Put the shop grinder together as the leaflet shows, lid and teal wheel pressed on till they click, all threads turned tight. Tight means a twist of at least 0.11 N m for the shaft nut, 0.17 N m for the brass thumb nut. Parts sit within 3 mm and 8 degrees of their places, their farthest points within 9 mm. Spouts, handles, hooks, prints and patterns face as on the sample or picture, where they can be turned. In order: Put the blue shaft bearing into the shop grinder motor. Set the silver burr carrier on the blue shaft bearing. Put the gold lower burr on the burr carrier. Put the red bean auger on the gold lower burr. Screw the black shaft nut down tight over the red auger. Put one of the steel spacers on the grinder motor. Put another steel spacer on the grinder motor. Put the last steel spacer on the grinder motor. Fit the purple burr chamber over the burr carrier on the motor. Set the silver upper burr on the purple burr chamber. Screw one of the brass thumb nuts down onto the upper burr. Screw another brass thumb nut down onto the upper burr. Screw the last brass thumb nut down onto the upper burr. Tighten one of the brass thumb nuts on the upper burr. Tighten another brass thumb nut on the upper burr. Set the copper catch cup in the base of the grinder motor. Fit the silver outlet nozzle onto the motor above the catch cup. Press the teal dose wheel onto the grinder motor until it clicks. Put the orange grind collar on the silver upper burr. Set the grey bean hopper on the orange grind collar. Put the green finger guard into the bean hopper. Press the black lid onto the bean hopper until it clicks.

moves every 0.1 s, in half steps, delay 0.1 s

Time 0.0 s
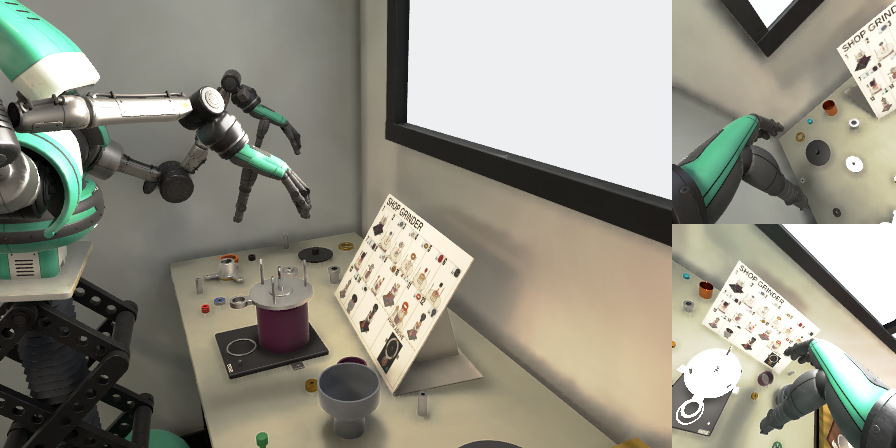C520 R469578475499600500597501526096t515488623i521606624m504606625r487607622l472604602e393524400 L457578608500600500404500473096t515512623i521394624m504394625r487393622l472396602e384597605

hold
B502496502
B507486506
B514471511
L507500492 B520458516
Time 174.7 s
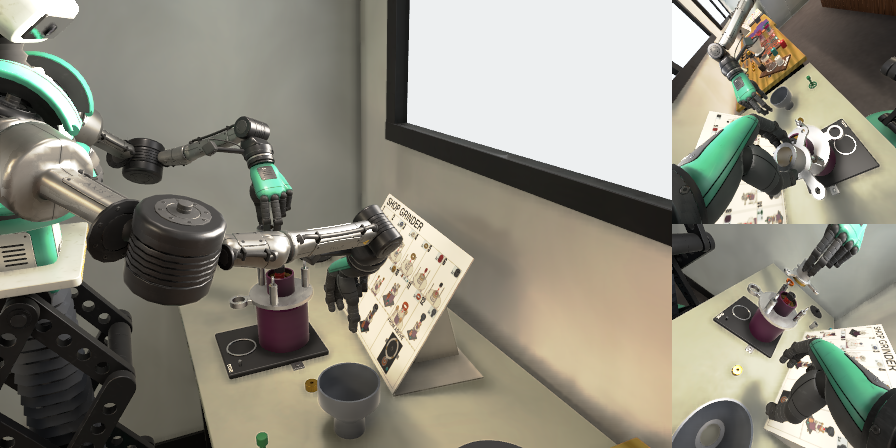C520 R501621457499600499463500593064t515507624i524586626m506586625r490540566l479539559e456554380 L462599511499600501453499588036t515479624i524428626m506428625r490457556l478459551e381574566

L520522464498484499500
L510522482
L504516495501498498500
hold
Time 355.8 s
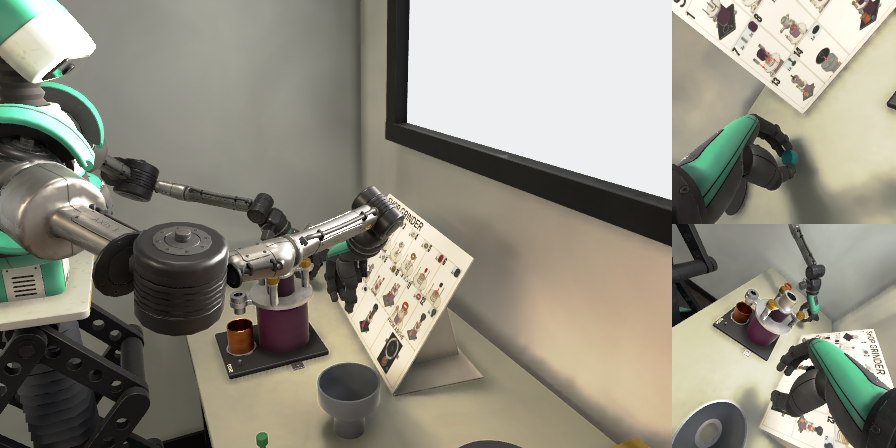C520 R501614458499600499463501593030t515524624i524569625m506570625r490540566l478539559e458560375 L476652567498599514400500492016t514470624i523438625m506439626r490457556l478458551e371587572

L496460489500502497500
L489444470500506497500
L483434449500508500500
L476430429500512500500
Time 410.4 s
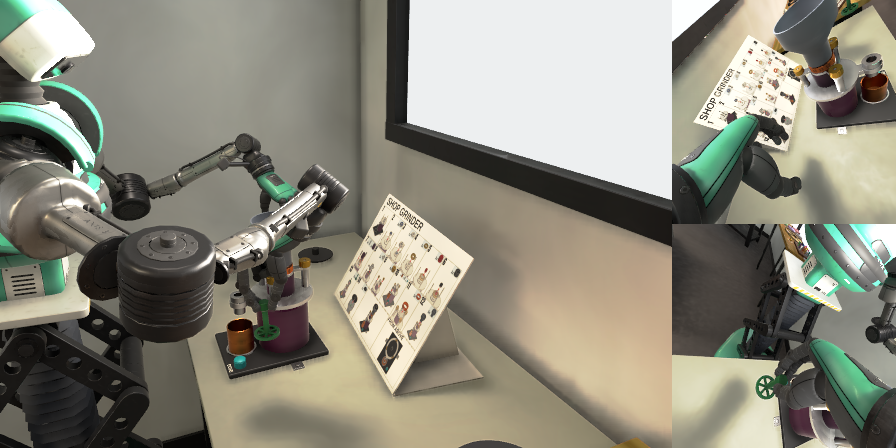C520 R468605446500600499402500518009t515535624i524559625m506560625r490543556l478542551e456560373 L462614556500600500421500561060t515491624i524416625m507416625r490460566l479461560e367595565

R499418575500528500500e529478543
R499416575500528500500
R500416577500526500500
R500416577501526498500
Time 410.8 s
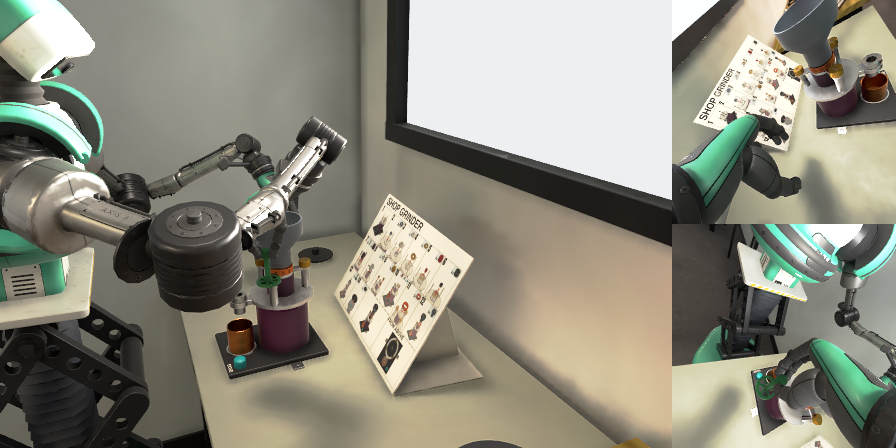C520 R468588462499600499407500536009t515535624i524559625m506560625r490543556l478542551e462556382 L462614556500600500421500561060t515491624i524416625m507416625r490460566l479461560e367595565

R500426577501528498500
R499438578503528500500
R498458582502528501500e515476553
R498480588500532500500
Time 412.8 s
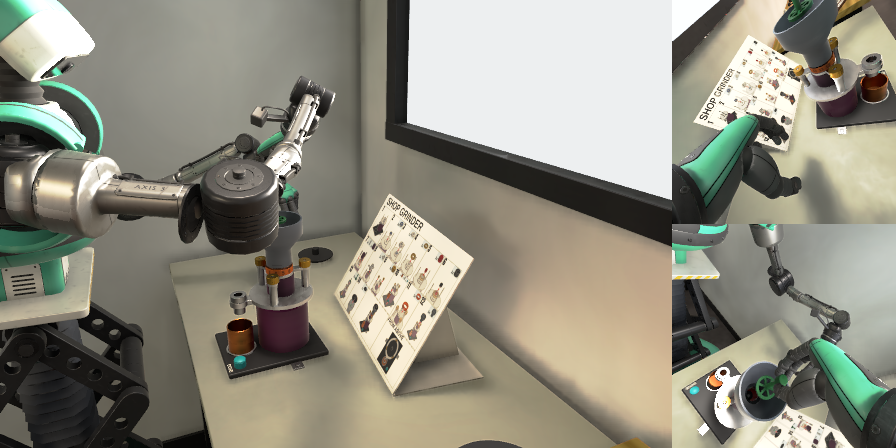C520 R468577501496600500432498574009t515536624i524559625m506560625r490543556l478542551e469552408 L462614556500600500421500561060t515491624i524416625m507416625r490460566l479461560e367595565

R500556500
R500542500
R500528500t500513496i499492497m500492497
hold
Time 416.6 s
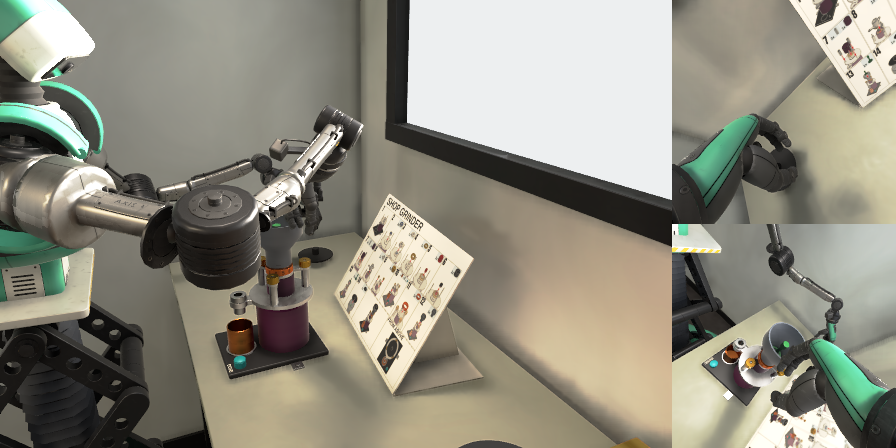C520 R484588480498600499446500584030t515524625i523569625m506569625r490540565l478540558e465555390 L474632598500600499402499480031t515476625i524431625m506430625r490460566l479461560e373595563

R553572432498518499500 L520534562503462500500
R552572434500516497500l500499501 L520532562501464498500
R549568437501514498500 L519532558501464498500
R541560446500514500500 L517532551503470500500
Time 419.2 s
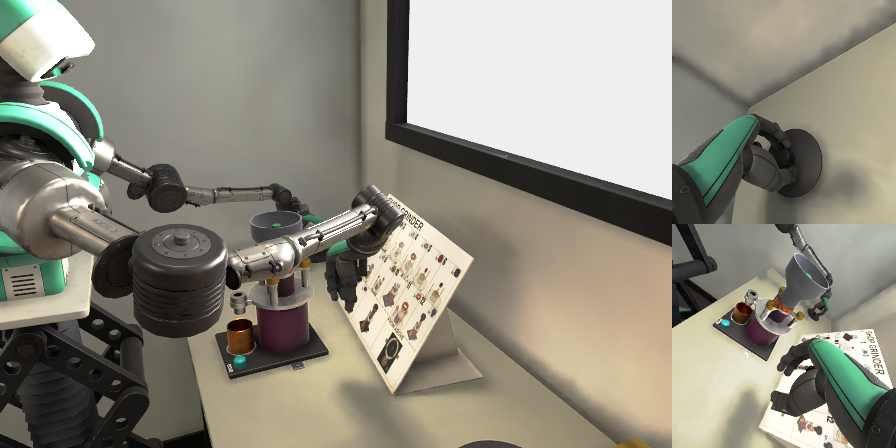C520 R501613457499600499463501593030t515524625i523569625m506569625r490540566l478539559e458561376 L480657619500600499420500440026t515474625i524434625m506433625r490460566l479461560e392588559

Lt500494500i500505500m500505500
Li500505500m500505500
Lt500494500i500501500m500501500
hold
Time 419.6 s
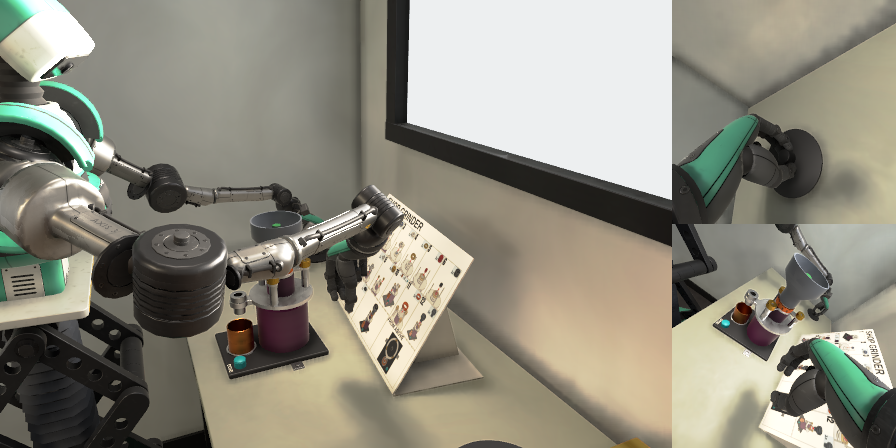C520 R501613457499600499463501593030t515524625i523569625m506569625r490540566l478539559e458561376 L480657619500600499420500440017t515470625i524439626m506437626r490460566l479461560e392588559

Lt501492498i499504499m500504499r500500499l500500499
Lt501487496i499508498m500508497r500500497l501500497
Lt502482493i498511496m499511495
Lr500500497
Lt502482494i498510497m499510496r500500497l501500497
Lr500500497
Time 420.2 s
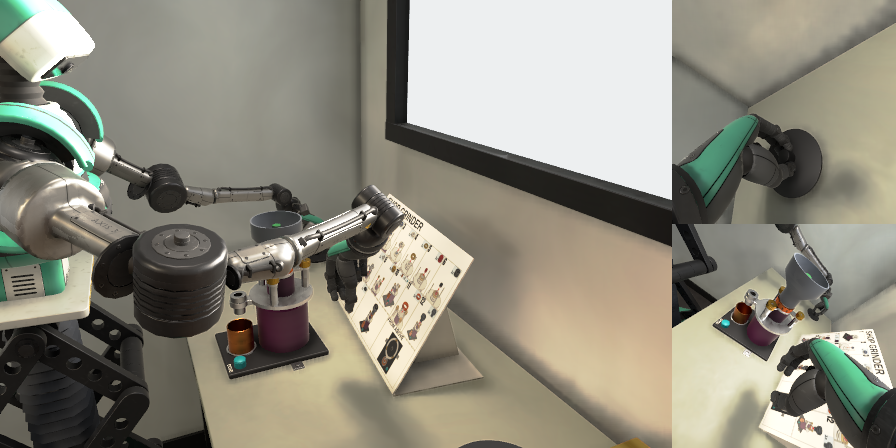C520 R501613457499600499463501593030t515524625i523569625m506569625r490540566l478539559e458561376 L480657619500600499420500440014t515468624i524440625m506439625r490460563l479461557e392588559

Lr500500497
L500498500r500500497l500500498
L500482497
L499462489500504500500r500499497l500499498
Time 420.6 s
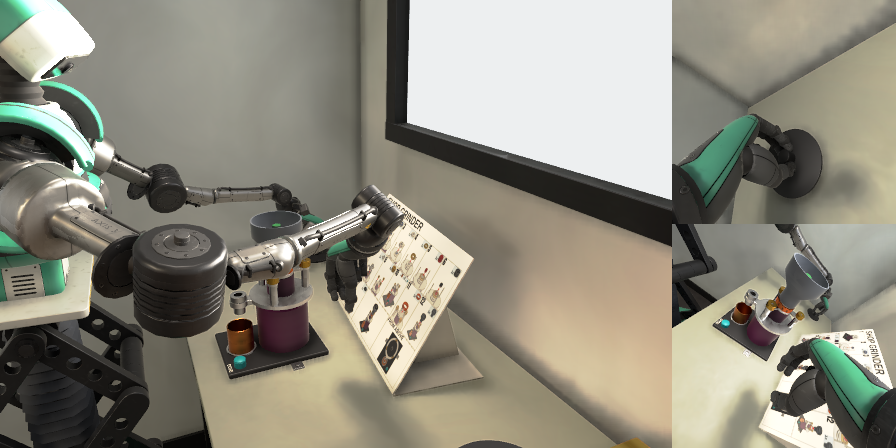C520 R501613458499600499463501593030t515524625i523569625m506569625r490540566l478539559e458561376 L480657618500600499420499440013t515468624i524440626m506439625r491460560l479461554e392589559

L496442468500512500500
L494432445500522500500
L492428427500530500500t501481494r499499499l500499499
L491426416500534500500
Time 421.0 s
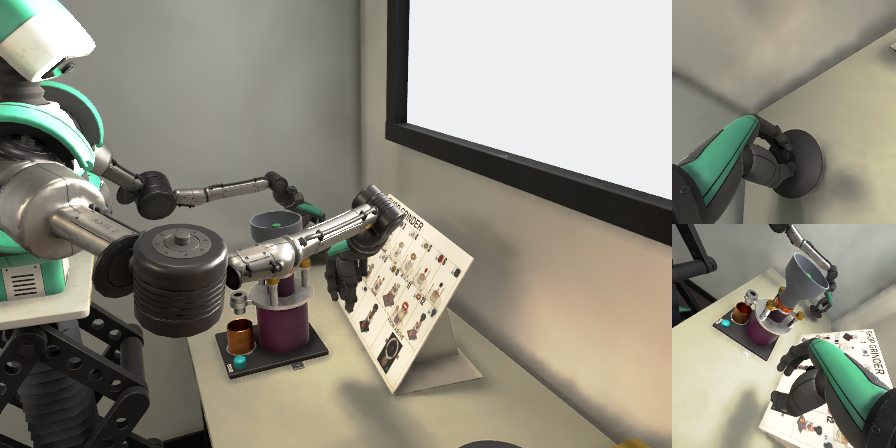C520 R501613458499600499463501593030t515524625i523569625m506569625r490540566l478539559e458561376 L479645611500600500414500448013t515468624i524440626m506439625r491459557l479460552e385593560

L489426411500536500500
L490426410497536500500r500499499l500499499
L490426410497536500500
L490424410497536500500
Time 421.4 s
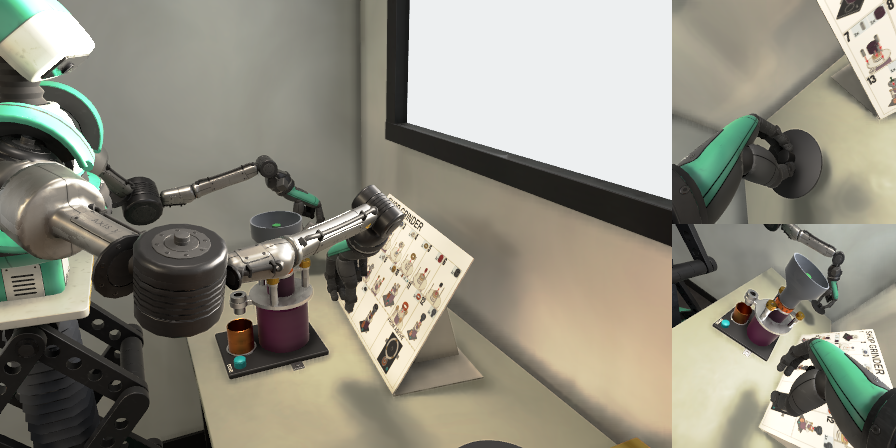C520 R501613458499600499463501593030t515524625i523569625m506569625r490540566l478539559e458561376 L477630593500600500404500471013t514468625i524440626m506439625r490458556l478459551e376597561

L489424411500536500500
L489424411499536502500
L490426410499536502500
L492424411497536500500
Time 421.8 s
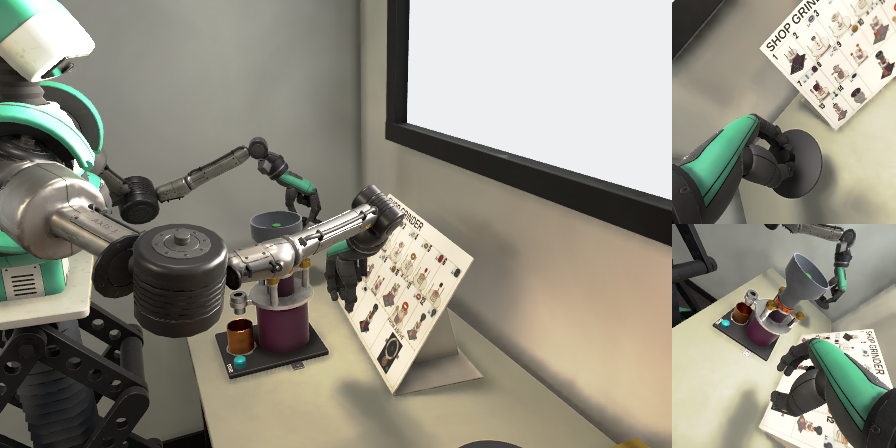C520 R501613458499600499463501593030t515524625i523569625m506569625r490540566l478539559e458561376 L475615575500600500400500495013t514468625i524440626m506439625r490458556l478458551e373597562

L492424411498538499500
L490424410500538500500
L490424410499536502500
L490424410499536502500
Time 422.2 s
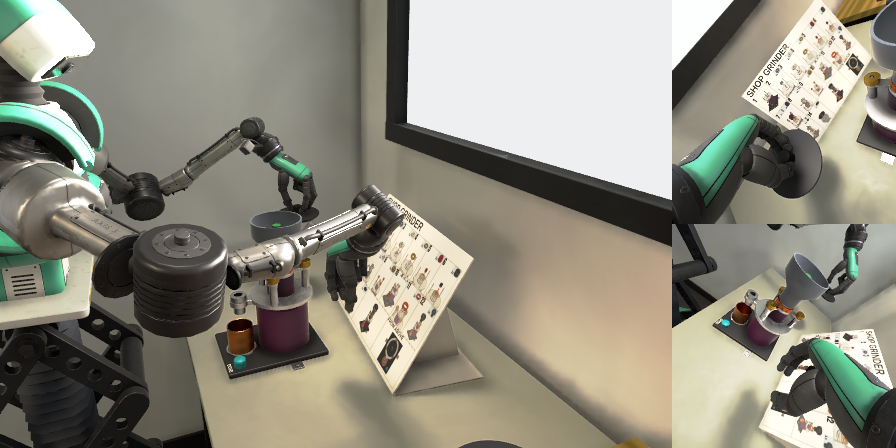C520 R501613458499600499463501593030t515524625i523569625m506569625r490540566l478539559e458561376 L473600557500600501402500520013t514468625i524440626m506439625r490458556l478458551e377595563

L490424410497536500500
L492426411498536499500
L492432411500536500500
L490440410500536500500
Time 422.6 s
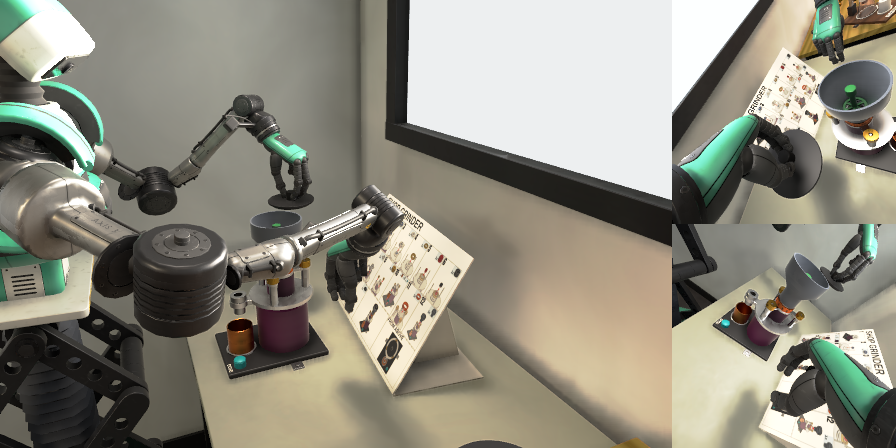C520 R501613458499600499463501593030t515524625i523569625m506569625r490540566l478539559e458561376 L471586539500600500410500544013t514468625i524440626m506439625r490458556l478458551e386591562

L490460404499538502500
L490480402499538502500e533482489
L490492404497538500500e526484491
L489498411498536499500
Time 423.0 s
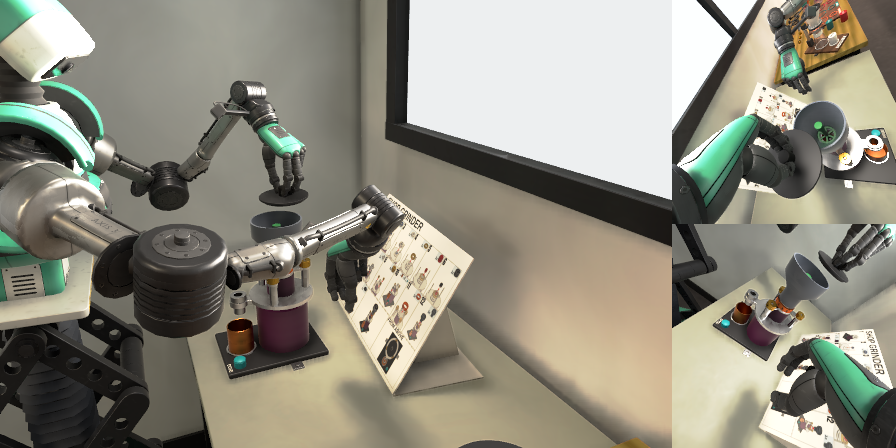C520 R501613457499600499463501593030t515524625i523569625m506569625r490540566l478539559e458561376 L469579519500600501425499566013t514468625i524440626m506439625r490458556l478458551e395587558

L490504420498532499500
L491506434499526502500
L495508454499518502500
L498510472500512500500
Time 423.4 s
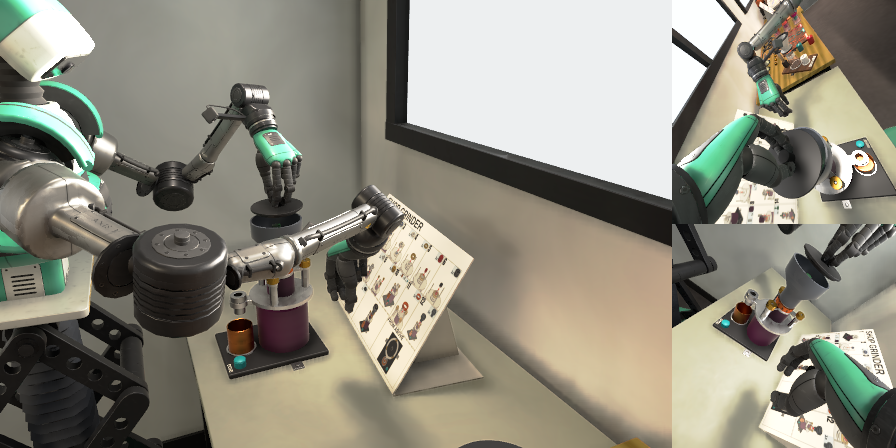C520 R501614457499600499463501593030t515524625i523569625m506569625r490540566l478539559e458561376 L468580504500600500441500580013t514468625i524440626m506439625r490458556l478458551e400586554

L499508486
hold
L498500499
hold
hold
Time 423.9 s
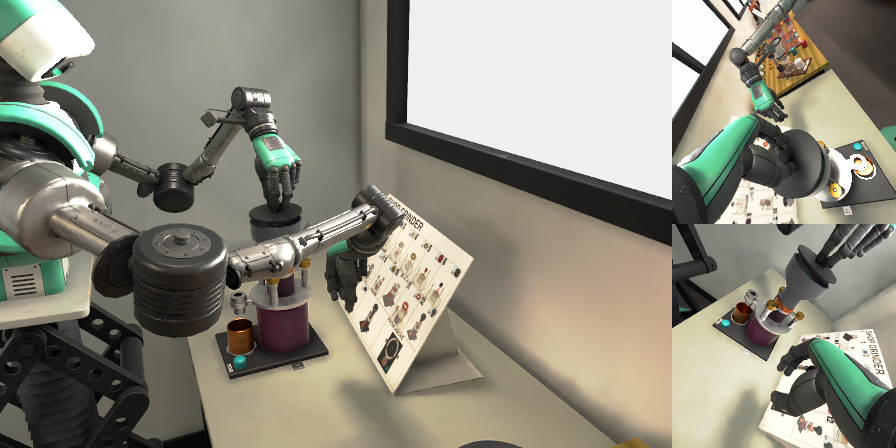C520 R501613458499600499463501593030t515524625i523569625m506569625r490540566l478539559e458561376 L467581501500600500444500583013t514468625i524440626m506439625r490458556l478458551e401587553

hold
L500502500
L499506502499500502500
L499510502
L500510500497500500500
L498510499
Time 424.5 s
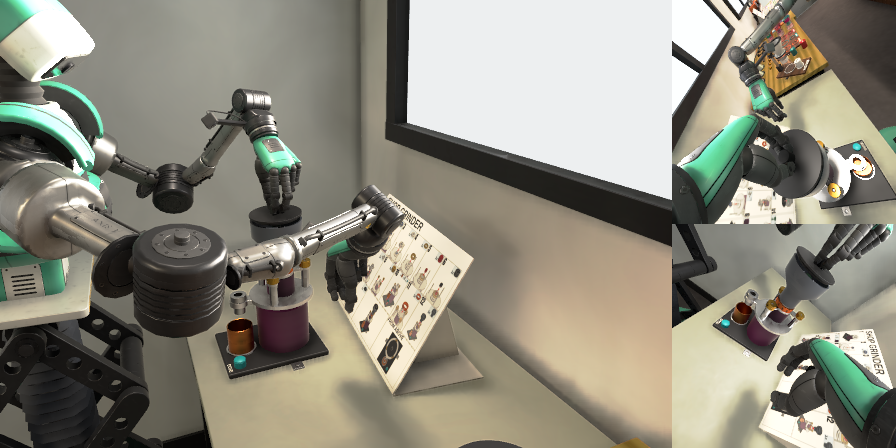C520 R501613458499600499463501593030t515524625i523569625m506569625r490540566l478539559e458561376 L467582501499600500443500582013t514468625i524440626m506439625r490458556l478458551e400587553

L498510499500500500500
L500512500
L500510500
L500498500
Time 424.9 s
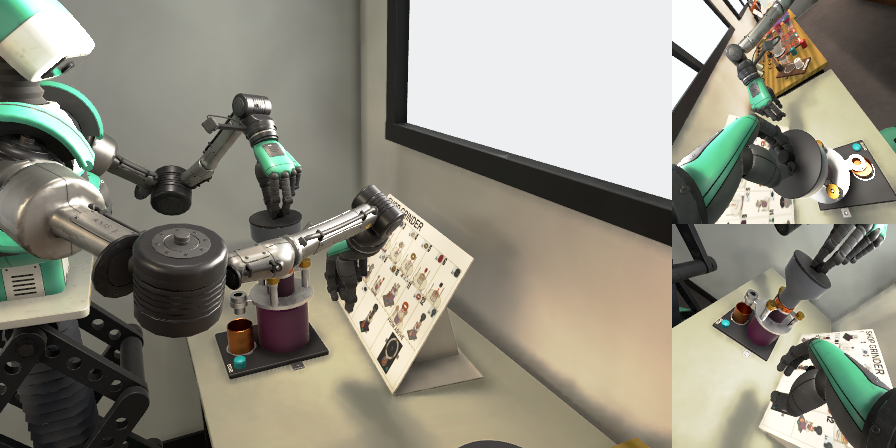C520 R501613458499600499463501593030t515524625i523569625m506569625r490540566l478539559e458561376 L467584501499600499443500582013t514468625i524440626m506439625r490458556l478458551e399588553

hold
hold
hold
hold
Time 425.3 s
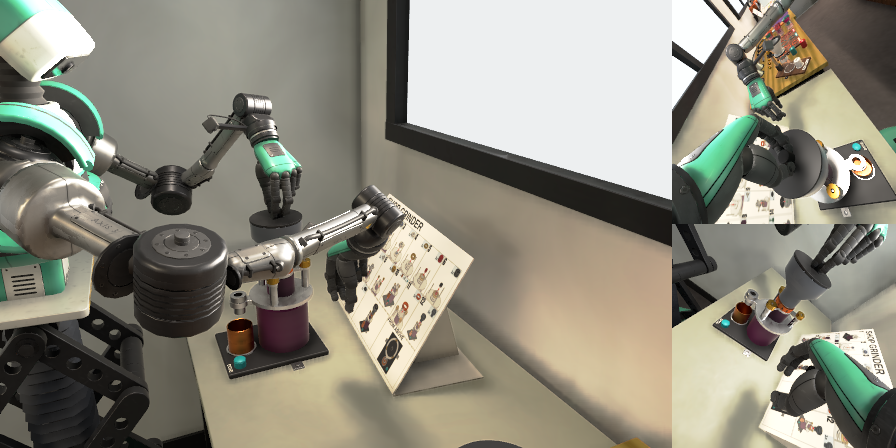C520 R501614458499600499463501593030t515524625i523569625m506569625r490540566l478539559e458561376 L468584501499600499443500582013t514468625i524440626m506439625r490458556l478458551e399588553

hold
L498500499
L500504500t503481494i498510496m500508497r500499500
L500510500
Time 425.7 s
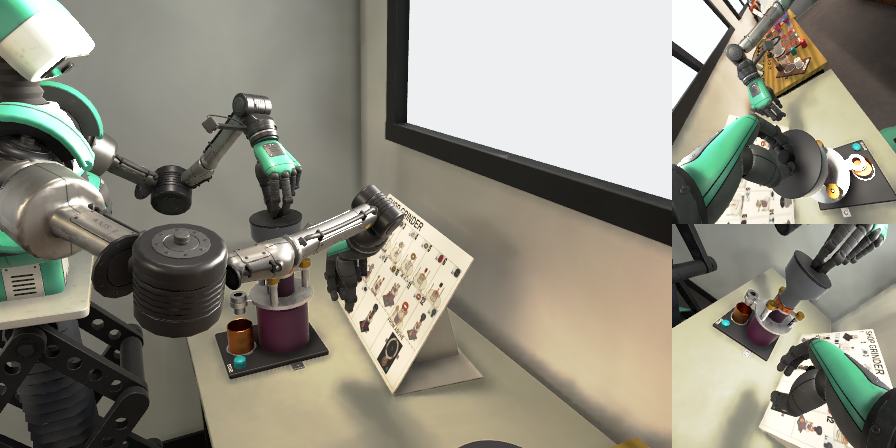C520 R501613458499600499463501593030t515524625i523569625m506569625r490540566l478539559e458561376 L467584501499600499443500582013t514468625i524440626m506439625r490458556l478458551e399588553

L500514500
L500518500
L500524500
L500528500i499509497m500509496
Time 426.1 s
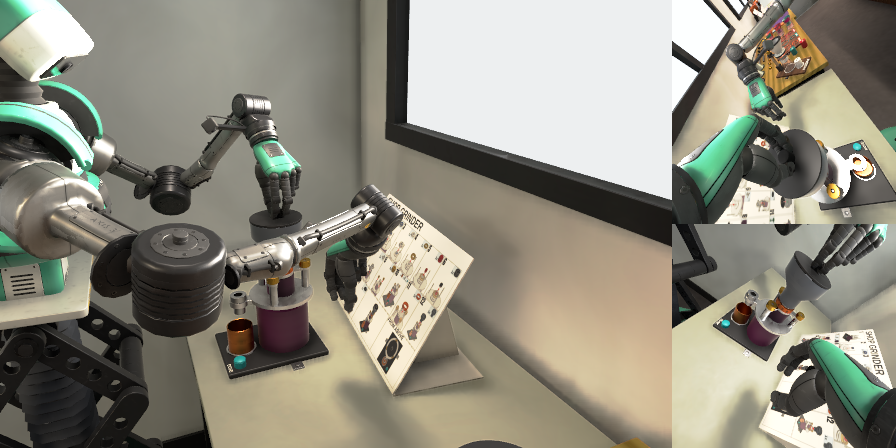C520 R501613457499600499463501593030t515524625i523569625m506569625r490540566l478539559e458561376 L467584501500600499443500582013t514468624i523440625m506439625r490457556l478458551e399588553

L500532500
L500536500
L500540500
L504502501500500500500
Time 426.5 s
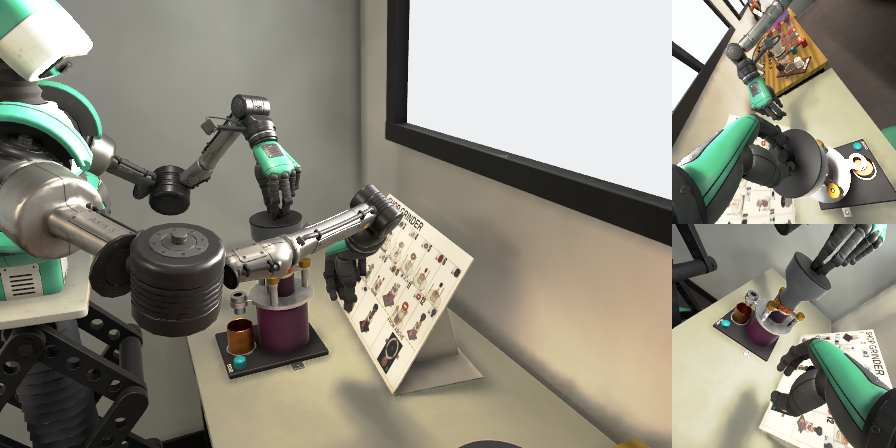C520 R500613457499600499463501593030t515524625i523569625m506569625r490540566l478539559e458561376 L467585501500600500443500582013t514467624i524440625m506438625r490457556l478458551e399588553

L503500500499500502500
L503502500
R500498500
hold
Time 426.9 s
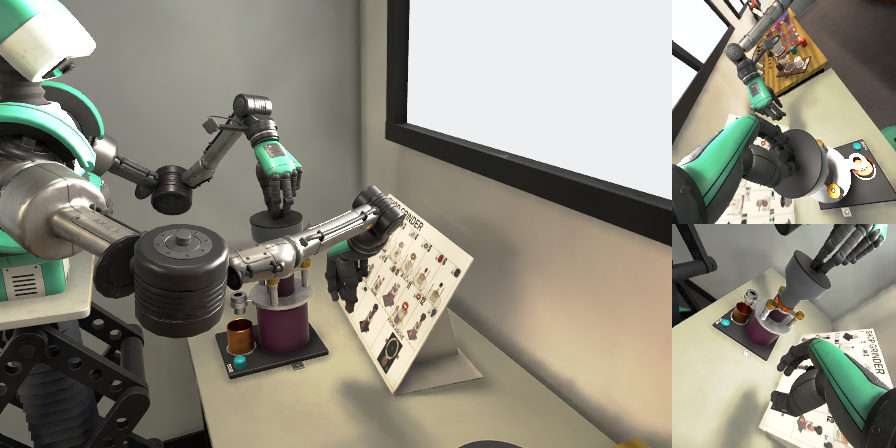C520 R501614458499600499463501593030t515524625i523569625m506569625r490540566l478539559e458561376 L468585501499600500443500582013t514468624i524440625m506439625r490457556l478458551e399588553

hold
L500500500
hold
L500500500
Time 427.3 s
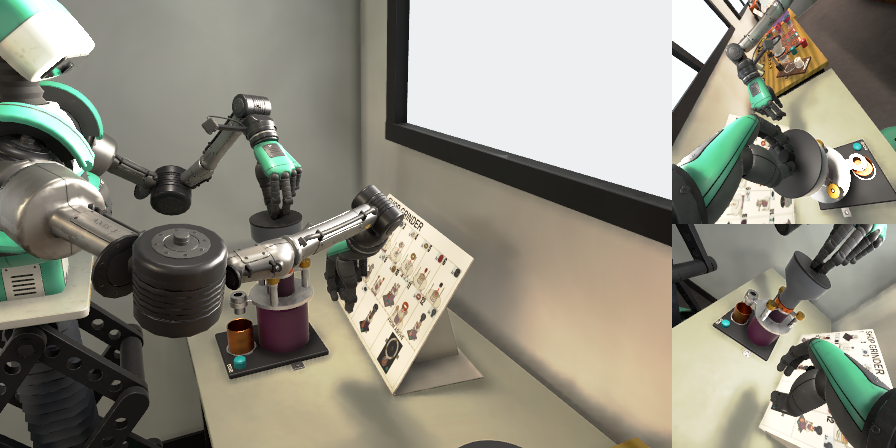C520 R501614457499600499463501593030t515524625i523569625m506569625r490540566l478539559e458561376 L467585501500600499443500582013t514468624i524440625m506439625r490457556l478458551e399588553

hold
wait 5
Lt501488496i499506498m500506498
L498502499499498502500t500497500i500501500m500501500
L498502499499500502500t500501500i500499500m500499500
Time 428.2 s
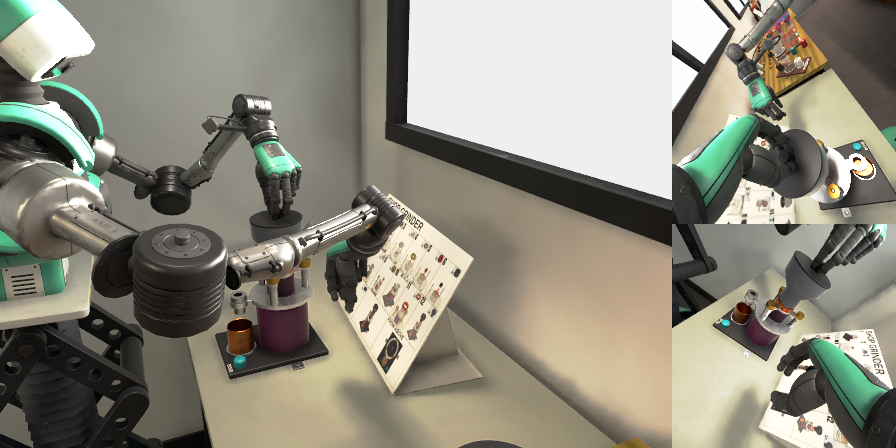C520 R501614457499600499463501593030t515524625i523569625m506569625r490540566l478539559e458561376 L468585501500600499443500582014t514468624i524440625m506438626r490457556l478458551e399588553

Lt500501500i500498500m500498500
Lt500502500i500498500m500498500
L500498500500498500500t500503500i500497500m500497500
L499482502t501507500i500493500m500493500r500501502l500501501
L498464506t501507500r500502504l501503503
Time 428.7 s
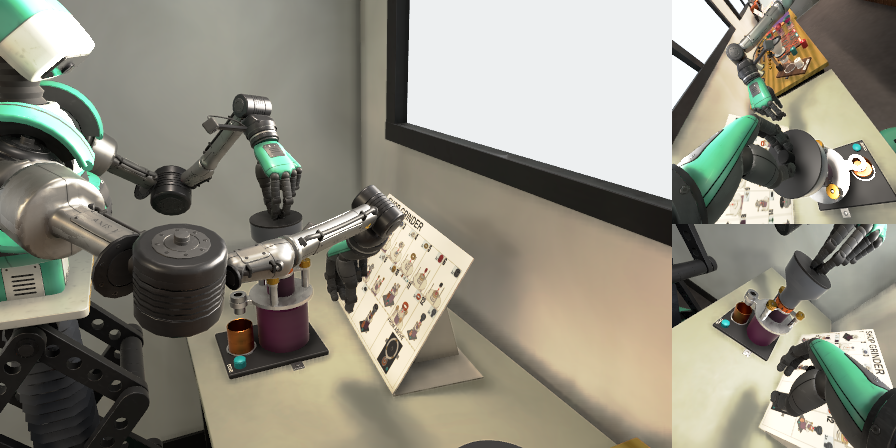C520 R501614457499600499463501593030t515524625i523569625m506569625r490540566l478539559e458561376 L467584501499600499443500582019t514470625i524437626m506436626r490457556l478458551e399588553

L493458520t501504500m500497500r500501503l500502505
L489462541t500501500r500501506e497474531
L481478571t500499500i499500500l500500502e473474553
L477490594501500498500r500501505l500499503
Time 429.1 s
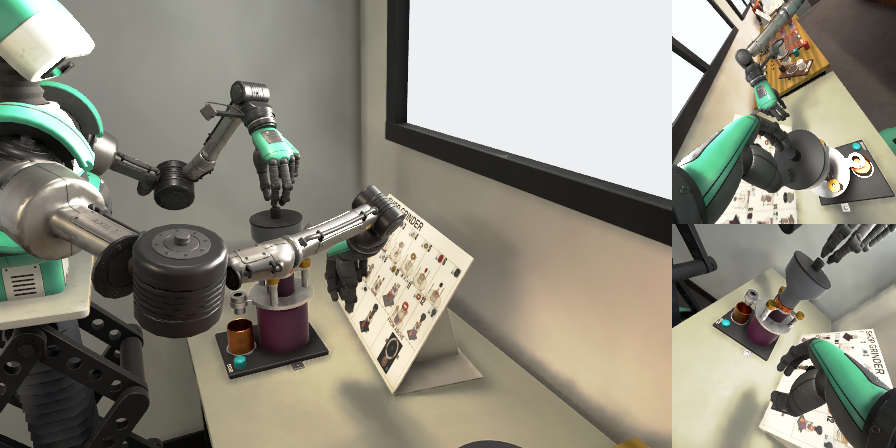C520 R501614457499600499463501593030t515524625i523569625m506569625r490540566l478539559e458561376 L466577505499600499442500582030t515476625i524431626m506431626r490459560l478461555e400585556

L474500607r500500502e442484561
L473502606r500500502l500500503e438478560
L476504593e446482548
L481506574
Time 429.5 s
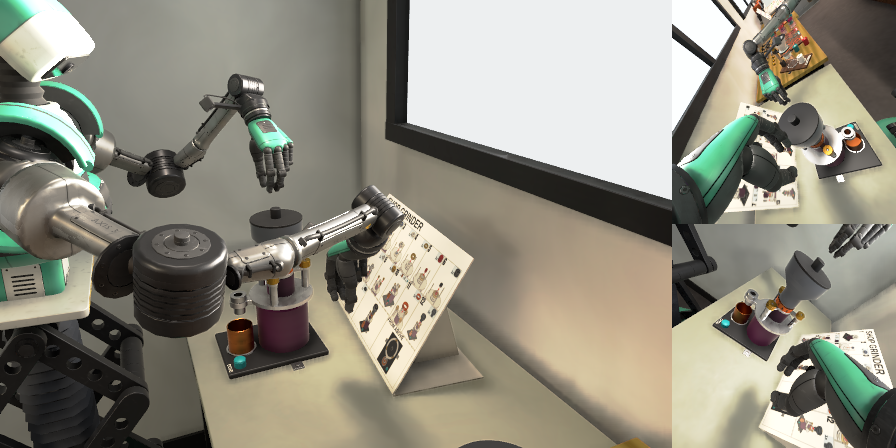C520 R501614458499600499463501593030t515524625i523569625m506569625r490540566l478539559e458561376 L461576525500600499443501582029t515475625i523431626m506431626r490460565l478460558e389581568

L488510551
L494510532l501500501
L497508516
L498504506
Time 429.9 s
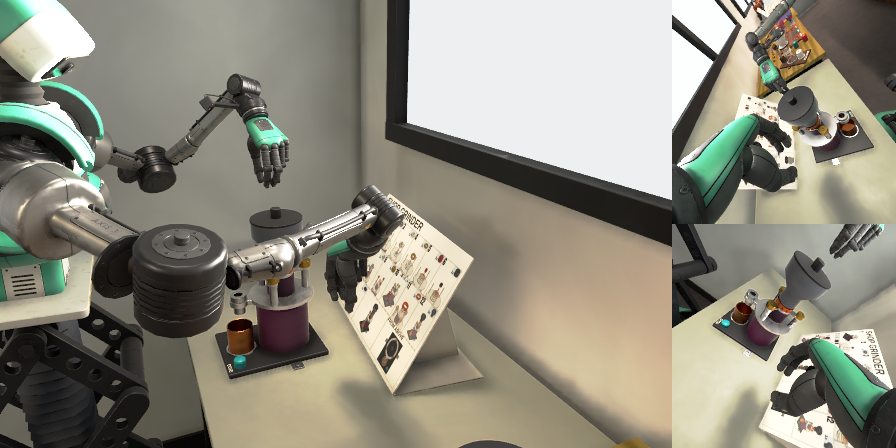C520 R501614458499600499463501593030t515524625i523569625m506569625r490540566l478539559e458561376 L458578537500600499443501582029t515475625i523431625m506431626r490460566l478461559e382580572

hold
hold
hold
hold
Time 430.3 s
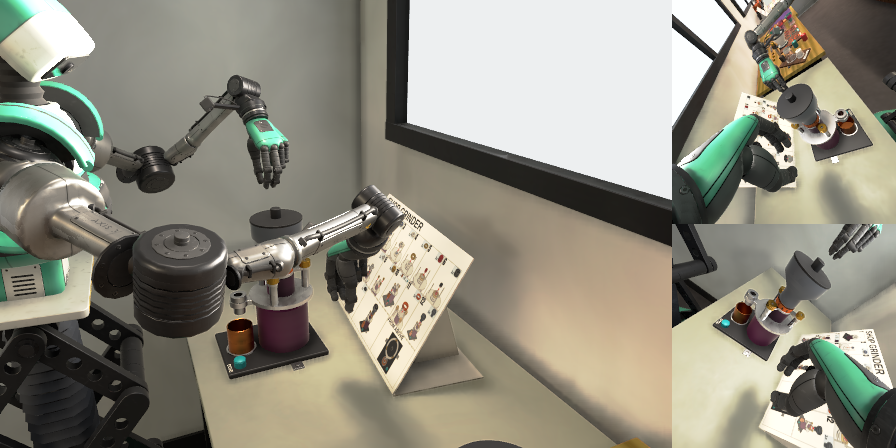C520 R501614457499600499463501593030t515524625i523569625m506569625r490540566l478539559e458561376 L458578538500600499443500582029t515475625i523431625m506431626r490460566l479461560e382580573

hold
hold
hold
hold
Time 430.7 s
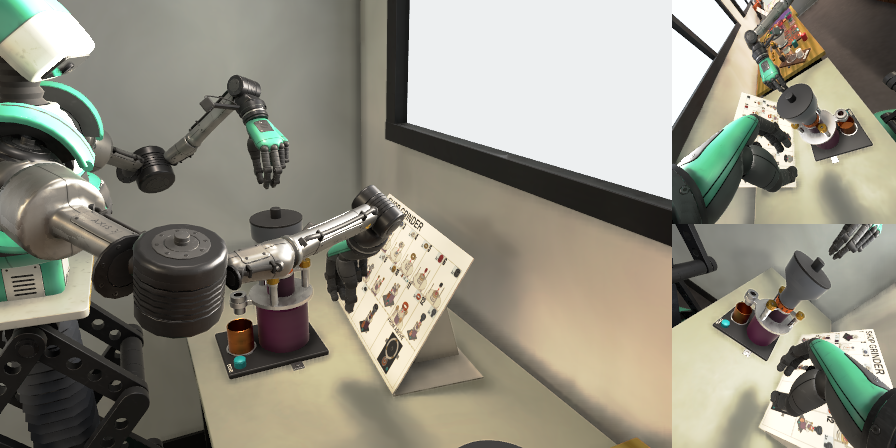C520 R501614457499600499463501593030t515524625i523569625m506569625r490540566l478539559e458561376 L458578538500600500443500582029t515475625i523431625m506431626r490460566l479461560e382580573

hold
hold
hold
hold
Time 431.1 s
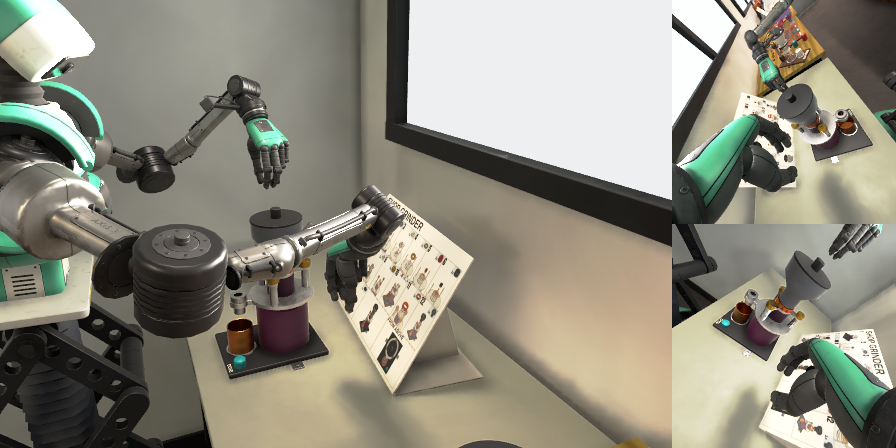C520 R501614457499600499463501593030t515524625i523569625m506569625r490540566l478539559e458561376 L458578538500600500443500582029t515475625i523431625m506431626r490460566l479461560e382580573

done
